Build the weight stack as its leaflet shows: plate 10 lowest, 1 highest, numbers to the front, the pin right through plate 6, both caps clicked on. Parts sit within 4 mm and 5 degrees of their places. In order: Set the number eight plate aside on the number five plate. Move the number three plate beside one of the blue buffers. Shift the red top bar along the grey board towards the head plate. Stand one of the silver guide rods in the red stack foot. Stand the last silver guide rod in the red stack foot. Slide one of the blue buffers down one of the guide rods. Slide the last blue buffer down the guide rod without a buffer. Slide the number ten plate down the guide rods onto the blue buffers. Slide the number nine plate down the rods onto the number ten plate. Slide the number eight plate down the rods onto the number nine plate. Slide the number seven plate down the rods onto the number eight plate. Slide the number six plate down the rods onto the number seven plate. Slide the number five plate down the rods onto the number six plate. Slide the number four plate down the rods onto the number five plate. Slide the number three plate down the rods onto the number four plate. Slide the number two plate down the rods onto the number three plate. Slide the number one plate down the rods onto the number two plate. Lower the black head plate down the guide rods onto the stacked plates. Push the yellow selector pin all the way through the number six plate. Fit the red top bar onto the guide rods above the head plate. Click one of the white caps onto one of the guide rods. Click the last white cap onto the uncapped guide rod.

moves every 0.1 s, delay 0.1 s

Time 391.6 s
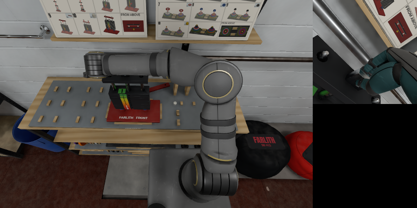C558 R469613361515597517513481597000t512534603i518544604m506549606e538561303 E500557

R502493498
R502497498
R502499498
hold
R501499498
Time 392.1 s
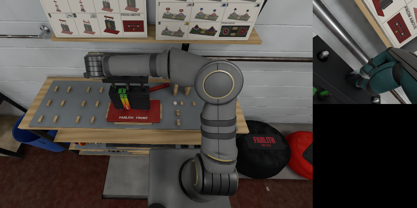C557 R469613362515597519513479597000t512534603i518544604m506549606e538561303 E500557

hold
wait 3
R502494498499500500500
R502490498498500500500
R502489498
R502490498
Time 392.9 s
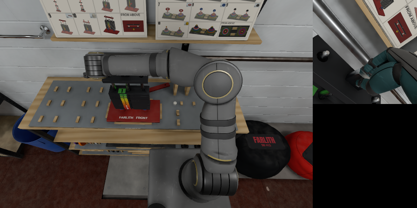C557 R469613361515597518513480597000t512534603i518543604m506549606e537561303 E500557

R502493497
R502496497
R501499497e497506507
Re497506507
R501499498
